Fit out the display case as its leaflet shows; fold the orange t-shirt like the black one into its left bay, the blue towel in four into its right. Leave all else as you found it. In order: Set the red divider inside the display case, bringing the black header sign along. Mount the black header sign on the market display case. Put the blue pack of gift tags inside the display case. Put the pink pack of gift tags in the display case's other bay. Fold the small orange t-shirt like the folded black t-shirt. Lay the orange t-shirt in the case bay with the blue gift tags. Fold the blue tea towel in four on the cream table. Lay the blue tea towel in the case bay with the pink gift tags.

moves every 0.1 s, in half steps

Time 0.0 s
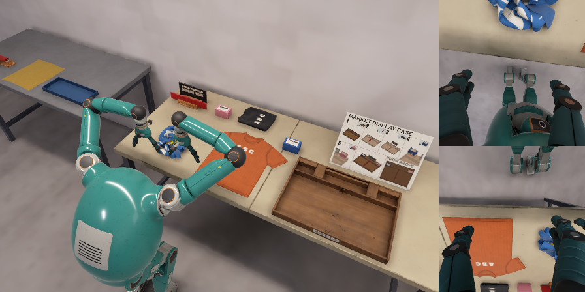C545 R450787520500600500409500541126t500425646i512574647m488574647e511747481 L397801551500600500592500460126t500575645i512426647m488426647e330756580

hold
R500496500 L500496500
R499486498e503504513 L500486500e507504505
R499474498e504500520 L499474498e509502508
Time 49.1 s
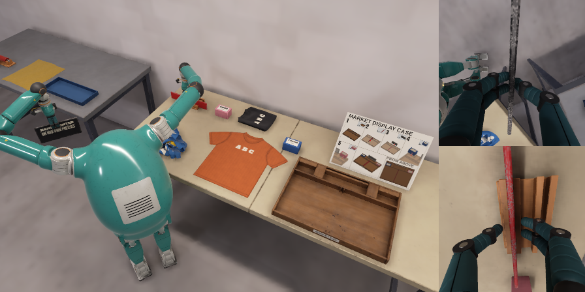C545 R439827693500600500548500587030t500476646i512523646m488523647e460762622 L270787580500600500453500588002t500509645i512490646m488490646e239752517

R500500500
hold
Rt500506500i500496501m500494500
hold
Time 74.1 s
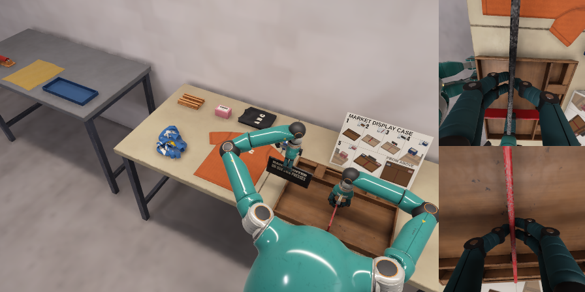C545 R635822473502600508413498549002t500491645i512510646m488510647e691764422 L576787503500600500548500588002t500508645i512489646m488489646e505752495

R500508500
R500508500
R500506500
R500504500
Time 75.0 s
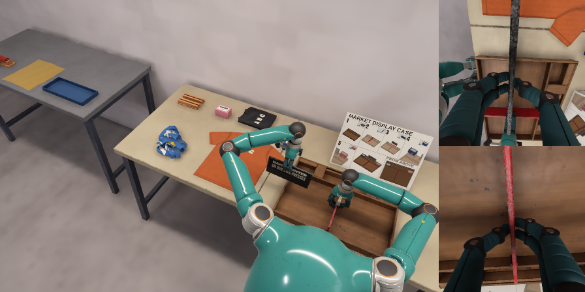C545 R635824473502600508413498549002t500491645i512510646m488510647e691766422 L576787503500600500548500588002t500508645i512489646m488489646e505752495

R500512500499500503500
R500512500
R500512500498500501500
R500510500
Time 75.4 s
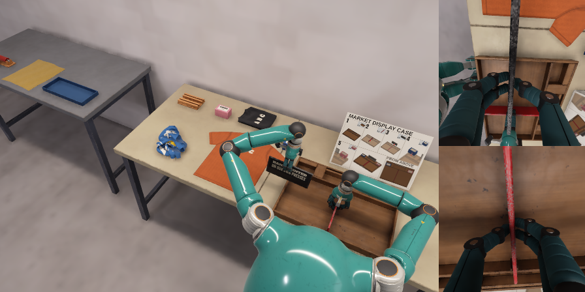C545 R635826473501600507413497548002t500491645i512510646m488510647e691767422 L576787503500600500548500588002t500508645i512489646m488489646e505752495

R500510500
R500510500
R499510498
R500508500
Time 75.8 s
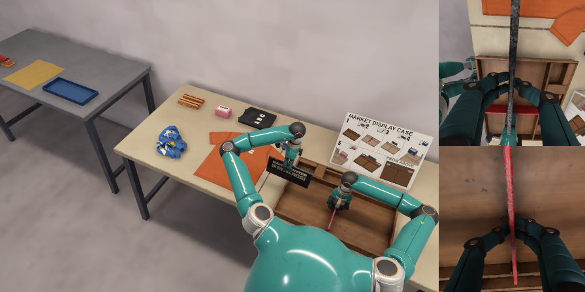C545 R635828473501600507413497548002t500491645i512510646m488510647e691768422 L576787503500600500548500588002t500508645i512489646m488489646e505752495

R500508500
R500510500
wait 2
R500506500t500513494i500490496m500488495
R500502500t500501500i500499500m500499500
Rt500499500i500501500m500501500
Rt500498500i500503500m500503500
Rt500497499i500504499m500504499
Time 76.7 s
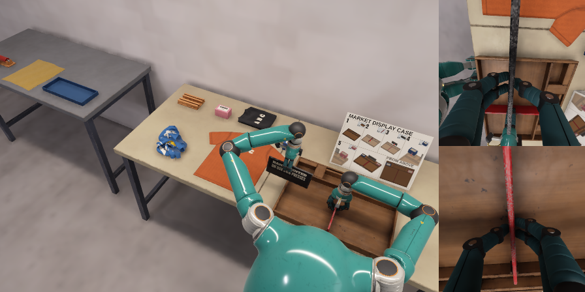C545 R635829473501600507413497548006t500488646i512511647m488512647e691769422 L576787503500600500548500588002t500508645i512489646m488489646e505752495

Rt500492499i500508499m500508499
Rt500486499i500512500m500512500
Rt500489500
hold
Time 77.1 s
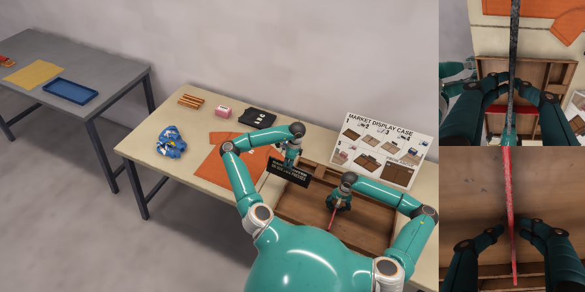C545 R635829473501600507413497549028t500477645i512522646m488522647e691769422 L576787503500600500548500588002t500508645i512489646m488489646e505752495

R500494500498500501500t500497500i500504500m500504500
R500470500496500500500t500489500i500511500m500511500e497478502
R500444500491500500500t500486500i500513500m500513500e491466508
R500436500491500500500t500489500i500511500m500511500e491462505
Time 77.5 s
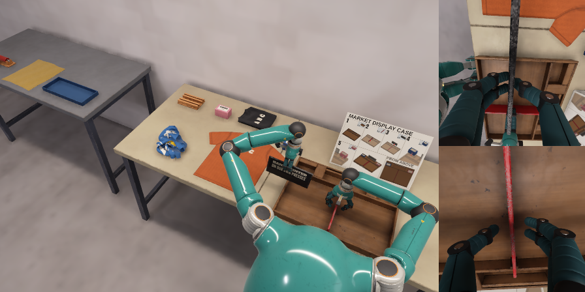C545 R635824473500600504413498549042t500470645i512529646m488529647e690765422 L576787503500600500548500588002t500508645i512489646m488489646e505752495

R503440501492500502500t500498500i500503500m500503500
R511440503496500500500t500493500i500508500m500508500
R522448502t500485500i500515500m500515500
R535450501t500477500i500523500m500523500
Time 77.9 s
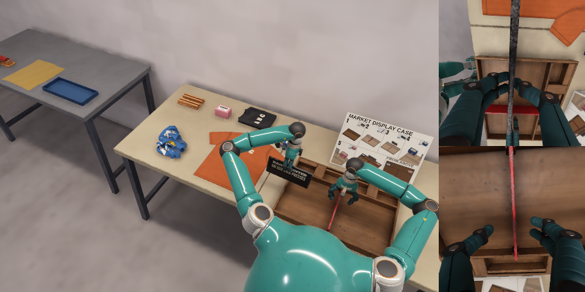C545 R637810473500600500412500548067t500457646i512542647m488542647e690758422 L576787503500600500548500588002t500508645i512489646m488489646e505752495

R548450503t500481500i500519500m500519499
R558454502m500512499
R561460502
R539476501
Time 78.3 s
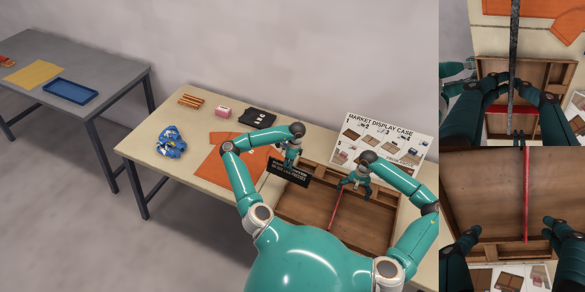C545 R647801474500600500413500548103t500439646i512560647m488560647e694754417 L576787503500600500548500588002t500508645i512489646m488489646e505752495

R514492501
hold
hold
B500500499
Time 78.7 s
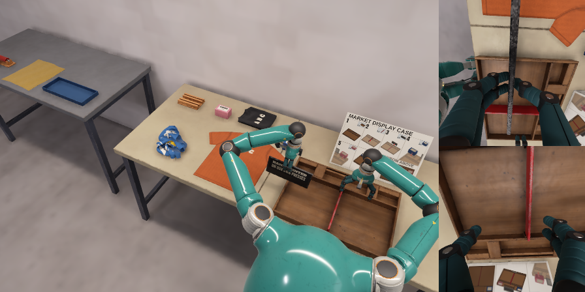C545 R651799474500600500412500548105t500438646i512560647m488561646e694754416 L575787503500600500548500588002t500508645i512489646m488489646e505752495

B501499491
B503496476
B505494460
B507492446
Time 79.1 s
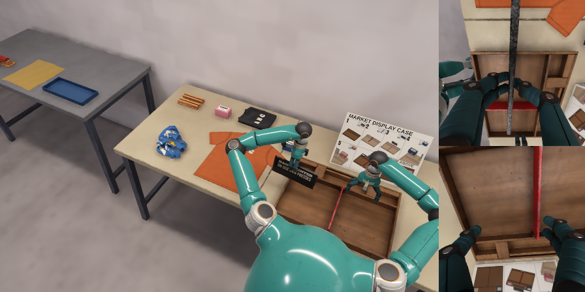C545 R656799470501600500415501552105t500438646i512560647m488561646e698754408 L582787503500600500552500585002t500508645i512489646m488489646e515752500

B508491437
B508491432
B508491433
R499500499 B508492438
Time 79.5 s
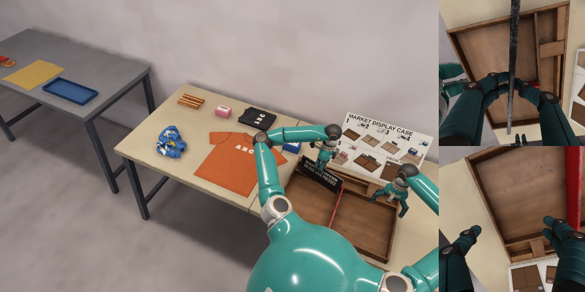C545 R681799451500600500428500570105t500438646i512560647m488561646e708754384 L616787499500600500569500572002t500508645i512489646m488489646e546752509

B507493448
B505495461
B503497477
hold
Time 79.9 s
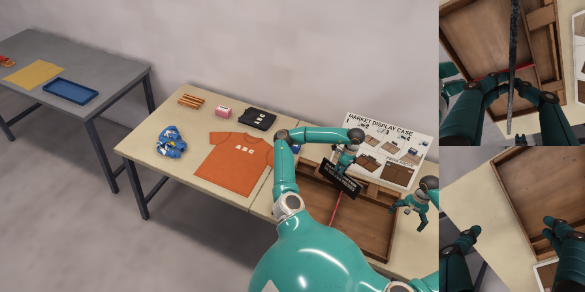C545 R693799438500600500437500578105t500438646i512560647m488561646e712754368 L635787493500600500578500563002t500508645i512489646m488489646e567752512

hold
hold
hold
hold
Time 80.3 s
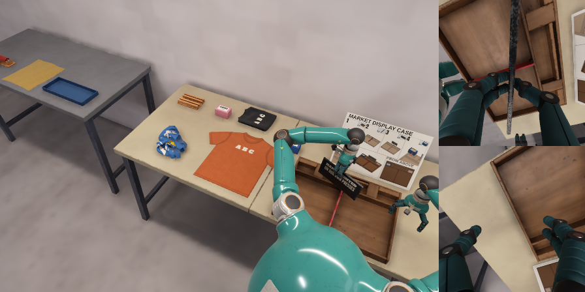C545 R693799438500600500437500578105t500438646i512560647m488561646e711754368 L634787494500600500578500563002t500508645i512489646m488489646e566752512

hold
hold
E501499
E514492
E540479
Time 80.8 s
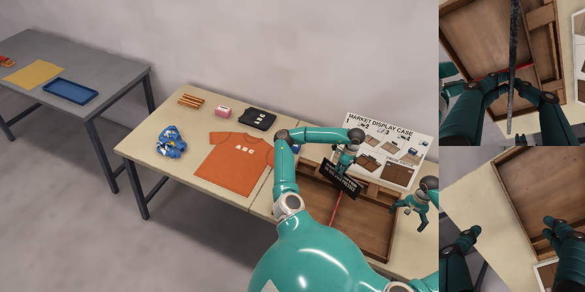C545 R693799438500600500437500578105t500438646i512560647m488561646e711754368 L635787494500600500578500563002t500508645i512489646m488489646e567752512

E568465
E581458
E570463
hold
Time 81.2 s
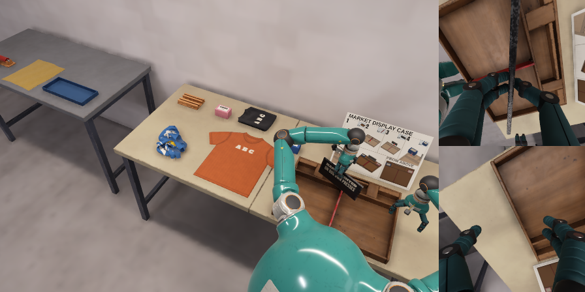C545 R693799438500600500437500578105t500438646i512560647m488561646e711754368 L635787494500600500578500563002t500508645i512489646m488489646e567752512

hold
hold
hold
hold
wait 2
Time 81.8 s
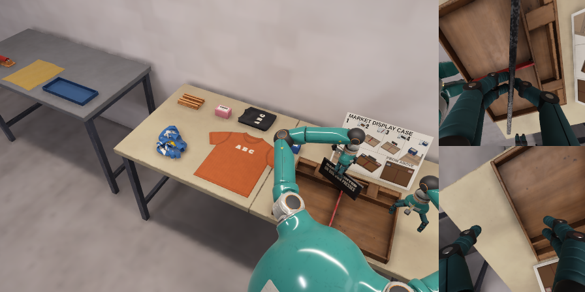C545 R693799438500600500437500578105t500438646i512560647m488561646e711754368 L635787494500600500578500563002t500508645i512489646m488489646e567752512

L519504521500492500500
L538510542500486500500
L545516550500484500500
Re500498500 L545514550500482500500e528492496
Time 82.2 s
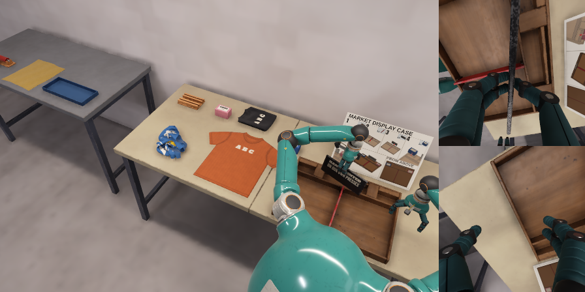C545 R693799438500600500437500578105t500438646i512560647m488561646e711754368 L642789502500600500571500570002t500508645i512489646m488489646e571753512

L544512548500482500500e528488493
L544510548502484499500
L545514550502484499500
L545512550502482499500
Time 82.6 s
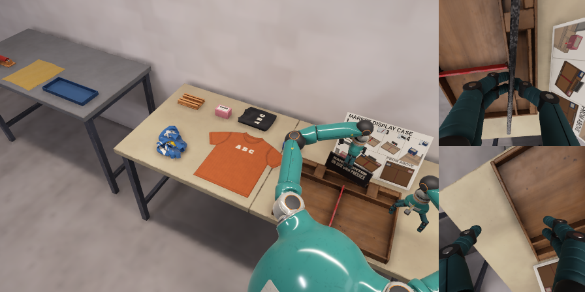C545 R693799438500600500437500578105t500438646i512560647m488561646e711754368 L652792513500600500561500579002t500508645i512489646m488489646e579753511

L544512548502482499500
L544512548502484499500
L545514550502484499500
L540512546500484500500
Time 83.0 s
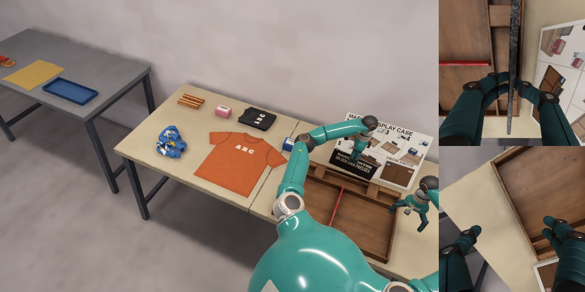C545 R693799438500600500437500578105t500438646i512560647m488561646e711754368 L661795524500600500551500586002t500508645i512489646m488489646e590754508

L525506527500490500500
L508502509
hold
L498498501502500499500
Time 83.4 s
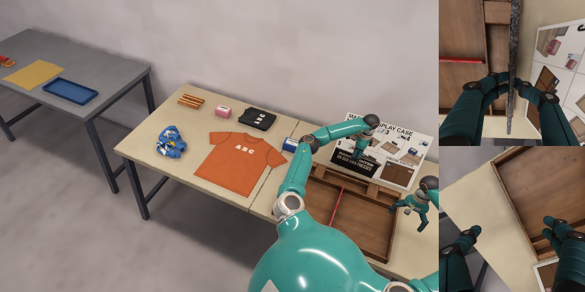C545 R693799438500600500437500578105t500438646i512560647m488561646e711754368 L663796526500600500548500588002t500508645i512489646m488489646e594755507

L500500500
L499510503501500497500
L499522505498500497500
L497528506497500495500
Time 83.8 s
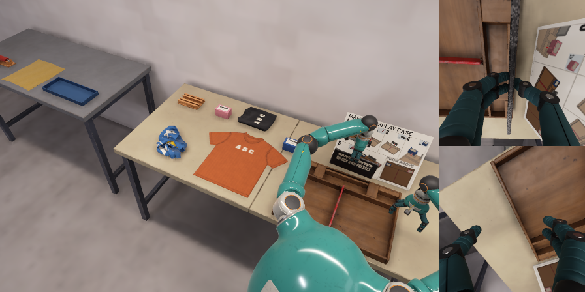C545 R693799438500600500437500578105t500438646i512560647m488561646e711754368 L663799527502600499548500588002t500508645i512489646m488489646e592756507

L497528506
L497526506500498496500
L497526506499498494500
L495526507
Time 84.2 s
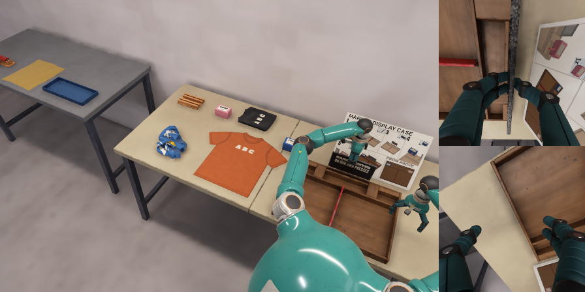C545 R693799438500600500437500578105t500438646i512560647m488561646e711754368 L662805529505600499547499588002t500508645i512489646m488489646e589759509

L497524506498500497500
L500514504
hold
hold
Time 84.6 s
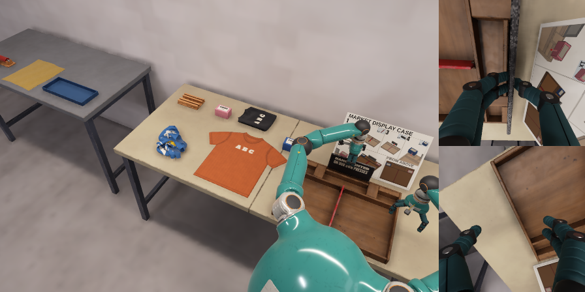C545 R693799438500600500437500578105t500438646i512560647m488561646e711754368 L662808530507600498547499588002t500508645i512489646m488489646e588761510

L498502497
L497504495
L498504497
hold
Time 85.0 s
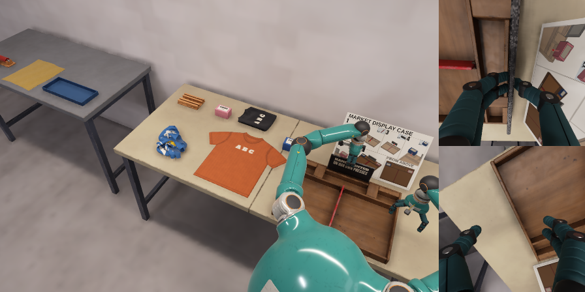C545 R693799438500600500437500578105t500438646i512560647m488561646e711754368 L662808529507600498547498588002t500508645i512489646m488489646e587761510

L500506500
L500508500
L500512500
L500514500
L500516500
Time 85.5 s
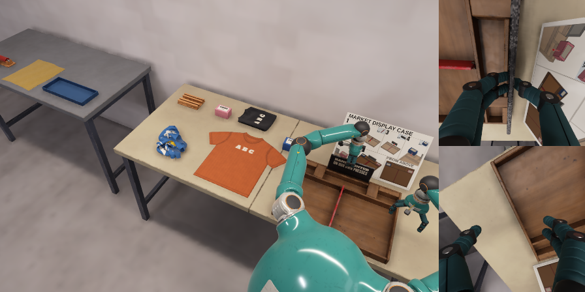C545 R693799438500600500437500578105t500438646i512560647m488561646e711754368 L662809529507600498547498588002t500508645i512489646m488489646e587762510

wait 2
L500506500
L500500500
L500498500
hold
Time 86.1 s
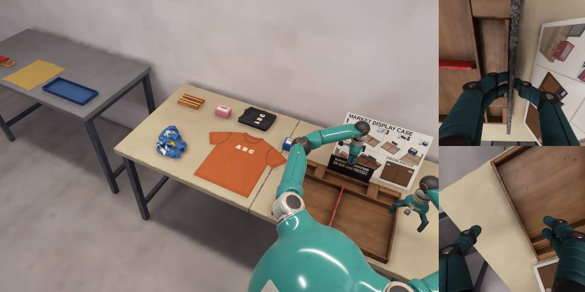C545 R693799438500600500437500578105t500438646i512560647m488561646e711754368 L662808529506600498547499588002t500508645i512489646m488489646e587761510

L499498498
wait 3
L500500500
hold
L500502500
L500504500
L500506500
L500508500
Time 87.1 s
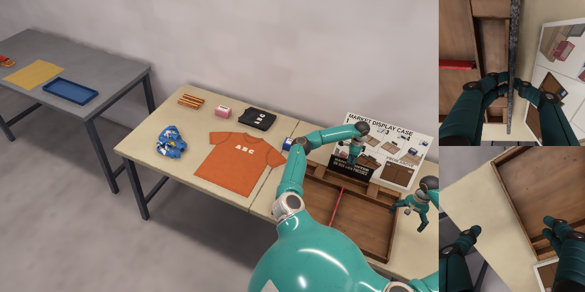C545 R693799438500600500437500578105t500438646i512560647m488561646e711754368 L662808529507600498547498588002t500508645i512489646m488489646e587761510

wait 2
L500502500
L500498500
L500498500
L499498498
hold
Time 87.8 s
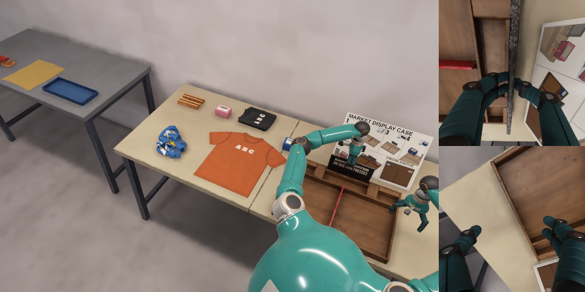C545 R693799438500600500437500578105t500438646i512560647m488561646e711754368 L662808528506600498547499588002t500508645i512489646m488489646e587761510

hold
L500502500
L500504500
L500506500
L500508500
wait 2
L500504500
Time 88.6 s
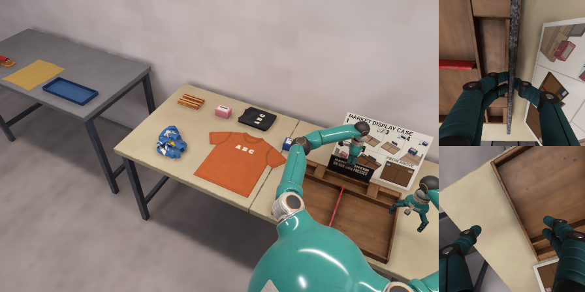C545 R693799438500600500437500578105t500438646i512560647m488561646e711754368 L662809528507600498547498588002t500508645i512489646m488489646e587762510

L500498500
L501498502500502500500t500477487m500520489
L503498501
hold
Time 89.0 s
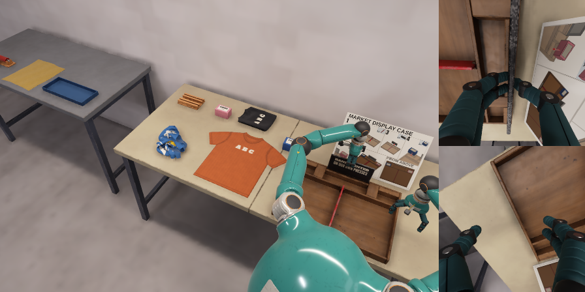C545 R693799438500600500437500578105t500438646i512560647m488561646e711754368 L662808528507600498548498588002t500508645i512489646m488489646e587761510

hold
L500502500
L500504500
L500506500
L500508500
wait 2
L498504501
L498500501
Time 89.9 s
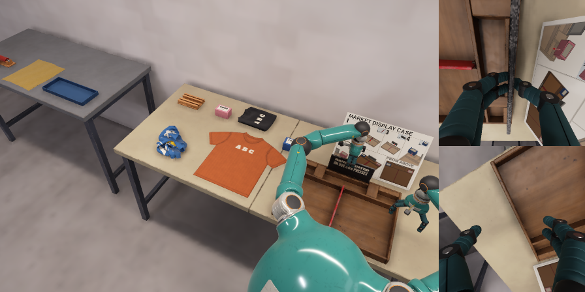C545 R693799438500600500437500578105t500438646i512560647m488561646e711754368 L662809528507600498548498588002t500508645i512489646m488489646e587762510

L501500502
L502498503500498500500
hold
hold
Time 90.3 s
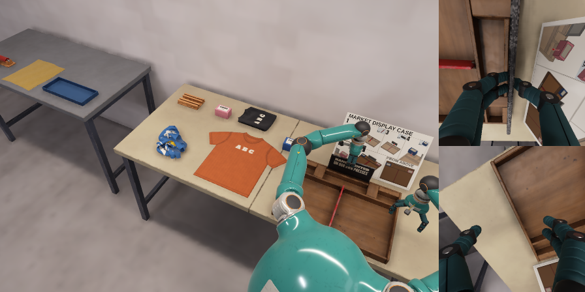C545 R693799438500600500437500578105t500438646i512560647m488561646e711754368 L662808529507600498547498588002t500508645i512489646m488489646e587761510

hold
L500498500
L500496500
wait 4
L497498499
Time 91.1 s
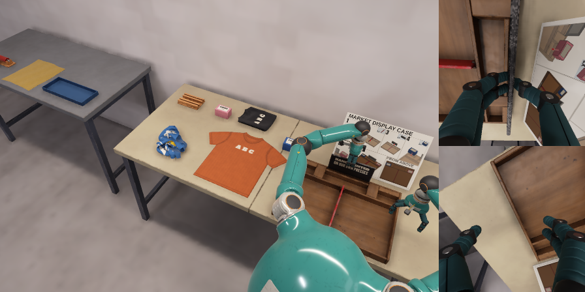C545 R693799438500600500437500578105t500438646i512560647m488561646e711754368 L662808529507600498547498588002t500508645i512489646m488489646e587761510

hold
hold
L500502500
L500504500
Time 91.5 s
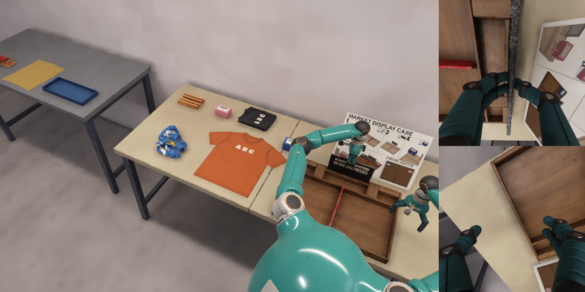C545 R693799438500600500437500578105t500438646i512560647m488561646e711754368 L662808529507600498547498588002t500508645i512489646m488489646e587761510

L500504500
L500504500
L500506500
L500506500
hold
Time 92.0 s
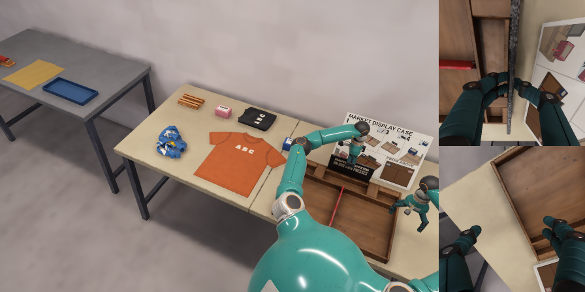C545 R693799438500600500437500578105t500438646i512560647m488561646e711754368 L662808529507600499547498588002t500508645i512489646m488489646e587762510

hold
L500500500
L500496500
L498494497
L498496492
hold
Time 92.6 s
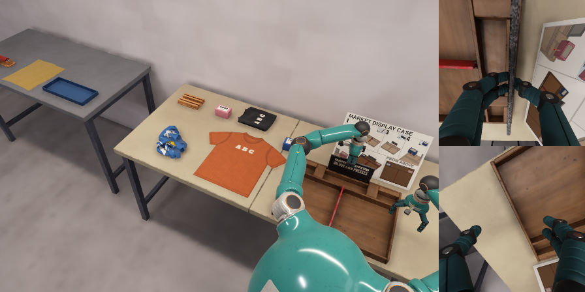C545 R693799438500600500437500578105t500438646i512560647m488561646e711754368 L662808528507600498547498588002t500508645i512489646m488489646e587761510

L499500498
L500502500
L500504500
L500506500
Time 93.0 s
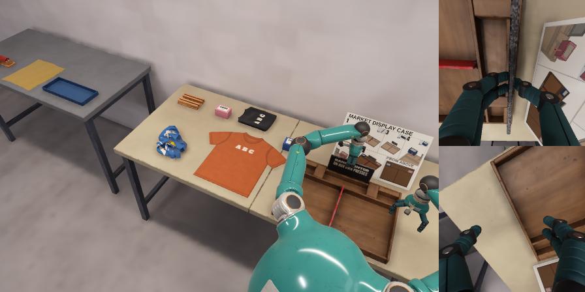C545 R693799438500600500437500578105t500438646i512560647m488561646e711754368 L662808528507600498547498588002t500508645i512489646m488489646e586762510

L500506500
hold
L500506500
Li500520490m500519491
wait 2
L500502500
L502498499
L504498502495498503500
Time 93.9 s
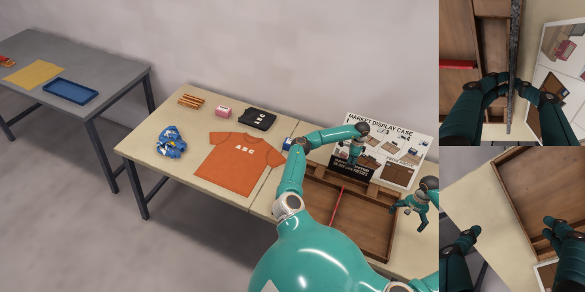C545 R693799438500600500437500578105t500438646i512560647m488561646e711754368 L662808528506600498547499588002t500508645i512489646m488489646e587762510

L504500507491498505500
L506500510491500505500
L506502510491500505500
L505502509490500506500
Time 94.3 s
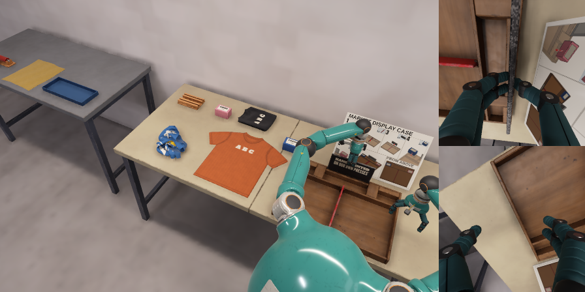C545 R693799438500600500437500578105t500438646i512560647m488561646e711754368 L663809529503600492546506588002t500508645i512489646m488489646e592762509

L505502509490500506500
L506502510491500505500
L505502509491500505500
L503500505
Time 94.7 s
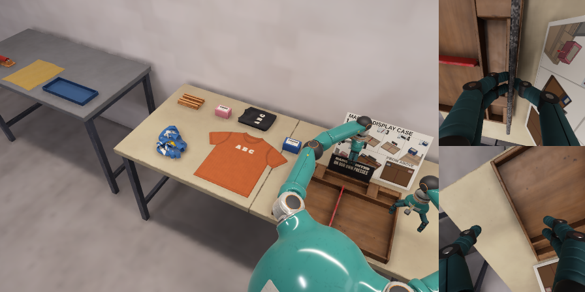C545 R693799438500600500437500578105t500438646i512560647m488561646e711754368 L664809531499599484546515588002t500508645i512489646m488489646e599762505

L502500503
L500500504
L502500503
L502498503
